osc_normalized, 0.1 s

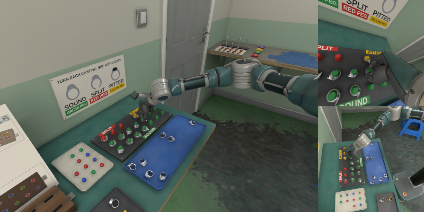R 682 -296 33, 9 13 -99, 77 -64 -1, 11, tips 15 28 125, 15 65 126, 7 43 72, -10 40 63, -22 40 57. Base. Camera 322 292 550, 35 -76 -55, -90 -43 1

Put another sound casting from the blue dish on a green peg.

[0.002, -0.001, 0.020, 0.000, 0.000, 0.000, 0.73, -0.001, -0.009, 0.001, 0.000, 0.007, 0.001, 0.000, 0.000, 0.000, 0.000, 0.000, 0.000, 0.000, 0.000, 0.000, 0.000, 0.000, 0.000]
